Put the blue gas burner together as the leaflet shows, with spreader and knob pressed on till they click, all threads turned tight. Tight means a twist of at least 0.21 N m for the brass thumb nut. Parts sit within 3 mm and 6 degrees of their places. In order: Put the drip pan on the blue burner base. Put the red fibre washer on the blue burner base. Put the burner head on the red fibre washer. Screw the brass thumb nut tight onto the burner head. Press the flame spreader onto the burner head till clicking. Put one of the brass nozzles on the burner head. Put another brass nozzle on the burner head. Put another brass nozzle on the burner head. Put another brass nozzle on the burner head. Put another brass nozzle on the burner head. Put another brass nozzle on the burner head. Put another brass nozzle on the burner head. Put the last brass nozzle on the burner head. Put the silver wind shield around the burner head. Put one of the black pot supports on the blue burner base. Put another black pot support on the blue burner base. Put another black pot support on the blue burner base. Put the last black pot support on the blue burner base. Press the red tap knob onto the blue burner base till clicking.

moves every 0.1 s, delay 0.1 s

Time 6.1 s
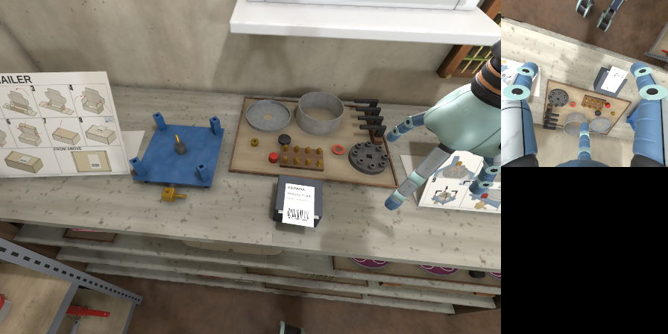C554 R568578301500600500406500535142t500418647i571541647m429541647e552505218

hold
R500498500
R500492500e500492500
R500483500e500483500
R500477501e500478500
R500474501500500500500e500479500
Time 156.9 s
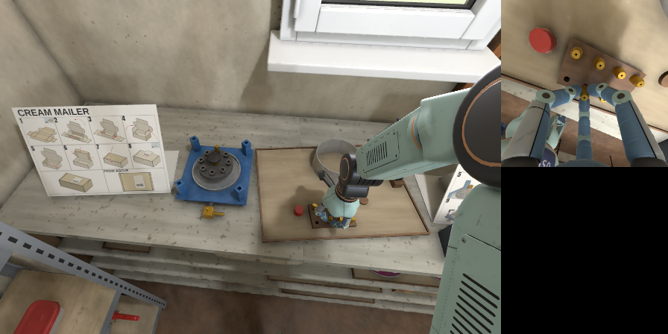C554 R560666323500600500600500494011t500487646i512506647m488506647e558530279

R472477505500486500500
R471483505500487500500
R475489504500490500500
R483495503
R490500502500498501500
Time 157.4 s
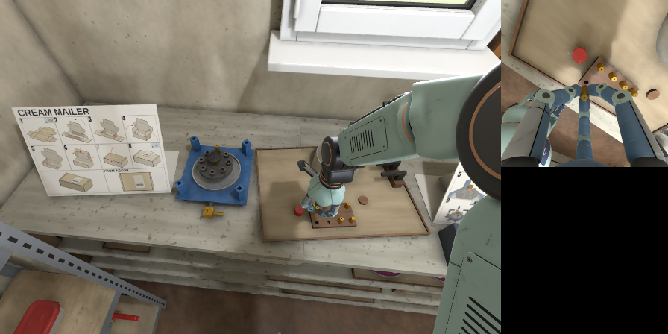C554 R548655325501600500599499516011t500487646i512506647m488506647e552525273

R496501501
hold
R500500500
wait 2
B499503500
B498510500
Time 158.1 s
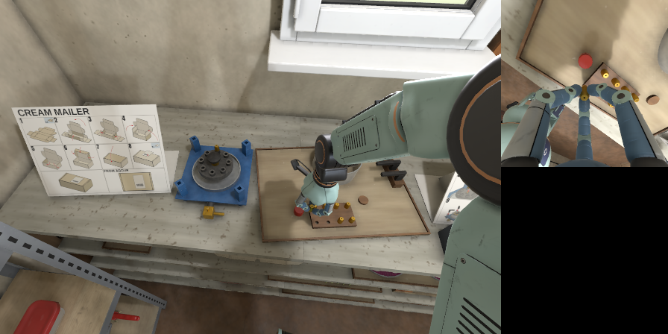C554 R545655326500600500598500517011t500487646i512506647m488506647e551525274

B496517500
B494523500
B493527500
B493531500
B492533500
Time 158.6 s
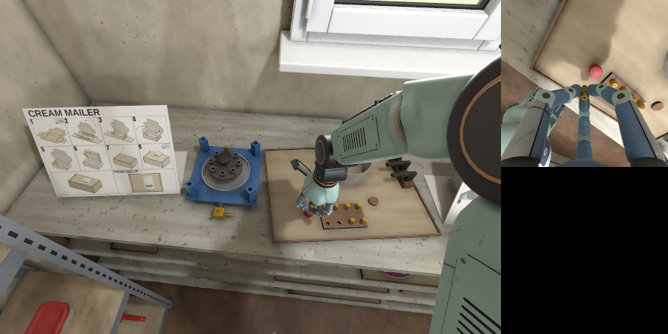C554 R545655326500600500599500517011t500487646i512506647m488506647e549525274

B492534500
B492533500
B492531500
B493526500
Ri491495495m510493494 B495522500
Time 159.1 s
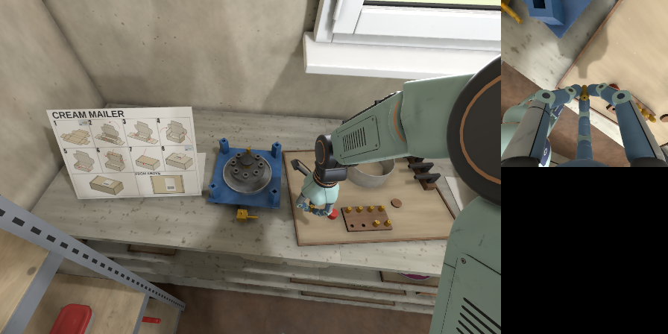C554 R545655326500600500599500517011t500487646i512506647m488506647e551525273

B496516500
B498509500
hold
hold
hold
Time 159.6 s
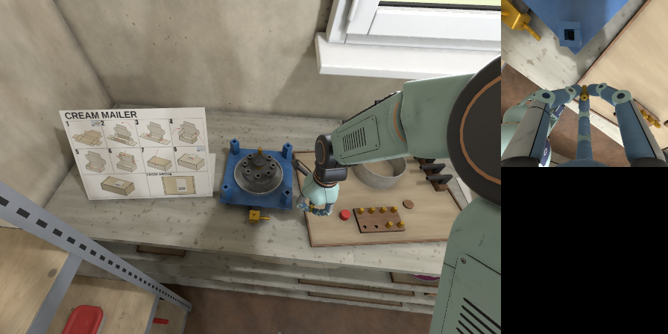C554 R545655326500600500599500517011t500487647i512506647m488506647e551525274

hold
hold
R499493501500499500500
R498485503500498500500
R491476509500495500500
